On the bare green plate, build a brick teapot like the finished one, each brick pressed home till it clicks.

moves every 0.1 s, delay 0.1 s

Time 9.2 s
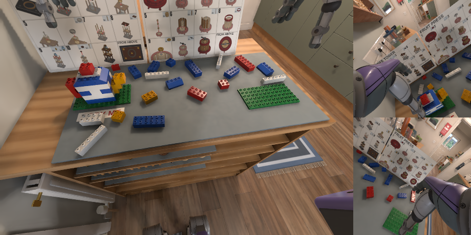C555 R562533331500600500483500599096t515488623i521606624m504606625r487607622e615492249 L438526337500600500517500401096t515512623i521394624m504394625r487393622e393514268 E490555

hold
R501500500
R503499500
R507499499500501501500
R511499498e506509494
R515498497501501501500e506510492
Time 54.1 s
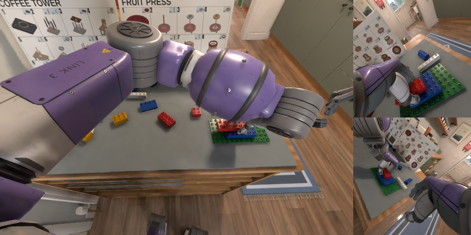C555 R601569297500600500452500588042t515519624i524575625m507575625r490541566e620536205 L549596311500600500503500400044t515483624i523424626m506425625r490459563e480537312 E515555

R496501500 L496483502500502500500t500506500i500493500m500493500
R490500501 L490491504500505500500t500512500i500488500m500488500
R475500504 L477494510500511500500t500516500i500484500m500484500
R461501507 L464495516500517500500t500518500i500485500m500483500e448488514
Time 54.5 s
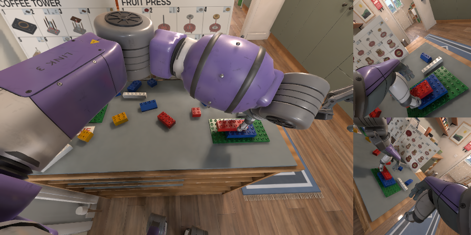C555 R599570297500600500452500588042t515519624i524575625m507575625r490541566e620537206 L547590312500600500500500400057t515489624i523417626m506417625r490460566e476534314 E515555

R449502509 L454495521500523500500t500513500i500488500m500487500e431486512
R443503509 L448495522500526500500i500493500e419488505
R441503508 L446495523500526500500e415492495
R440503509 L446496523499527500500i500499500e415492485
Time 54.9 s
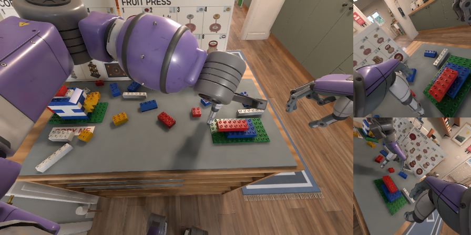C555 R575571301500600500452500588042t515519624i524575625m507575625r490541566e619547216 L525587321500600501463501407093t515507624i524399626m507399625r490460566e448529318 E515555

R441504509 L446498523499527500500e419493475
R440506509 L445499524500527500500e426496468
R441506509 L446500523500526500500e439495466
R443508508 L448503522499526500500
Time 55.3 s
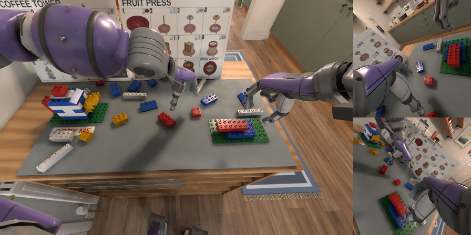C555 R549573305500600500452500588042t515519624i524575625m507575625r490541566e612558237 L501587332500600500429500430094t515507624i524399625m507399625r490460566e413526309 E515555

R446506508500499500500 L451502522500525500500
R447506508 L452504522501524500500
R448508508 L453505521500524500500
R448509508 L453506521500525500500
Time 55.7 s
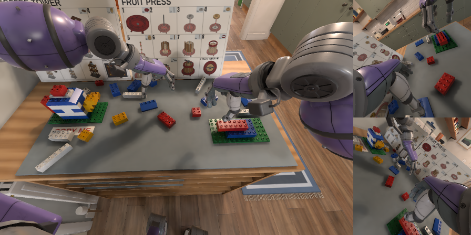C555 R525575309500600500452500587042t515519624i524575625m507575625r490541566e597564258 L480588341500600500409500459094t515507624i524399626m507399625r490460566e395526296 E515555

R445510508 L453506521500525500500
R444510509 L456506519500523500500
R441511509e455500526 L464506515500520500500
R442511508e460490525 L478507509500513500500
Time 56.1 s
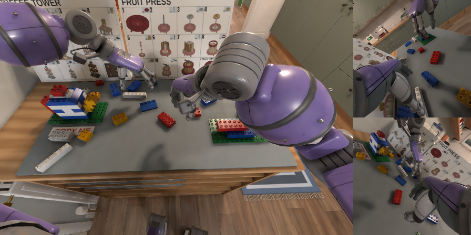C555 R500580313501600500452501587042t515519624i524575625m507575625r490541566e578568272 L460590350501600499400501493094t515507624i524399626m507399625r490460566e393530293 E515555

R441511508e457490522 L489508505500506501500
R441512509e452496517 L496510502501502501500
R440511509e452492515 L499509500
R439512509e456476517
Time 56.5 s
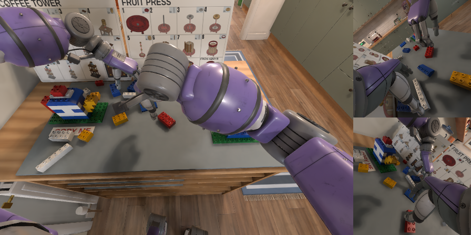C555 R474585317501600500452501587042t515519624i524575625m507575625r490541566e558565281 L455594352501600500400501502094t515507624i524399626m507399625r490460566e394531294 E515555

R444511509e461465517 L500501500
R448512508e461465513
R458512507e467473507
R473511505e478483503
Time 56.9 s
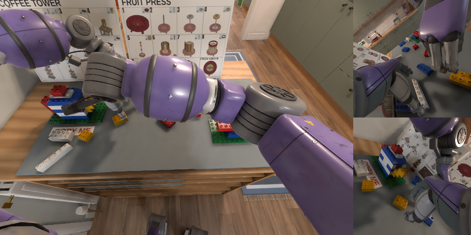C555 R450590320501600500451501587042t515519624i524575625m507575625r490541566e539552288 L455595352500600500400500502094t515507624i524399626m507399625r490460566e394532294 E515555

R487511503e490496500
R496512502e497505498 L501500500
R500510501e501505498
R501505500
